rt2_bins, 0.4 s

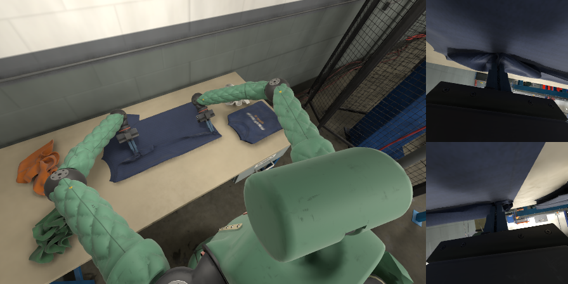R 733 -305 831, -81 0 -58, 0 -100 0, 2. L 816 166 841, -74 0 -67, 0 -100 0, 3. Base. Camera 125 193 1828, 43 -37 -82, -55 -83 9

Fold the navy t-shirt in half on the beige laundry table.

0 130 129 126 128 129 128 255 131 127 125 128 129 128 255 128 128 128
